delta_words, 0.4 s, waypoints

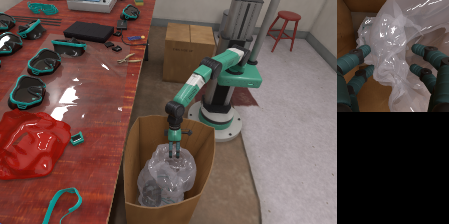R 105 951 671, 8 94 -32, -7 -31 -95, 61, tips 19 -41 147, 18 36 147, -18 36 146, -18 -36 147. Camera 1373, 5 70 71, 100 -8 0

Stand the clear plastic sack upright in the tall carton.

R close 15t500508500i500492500m500492500r500508500
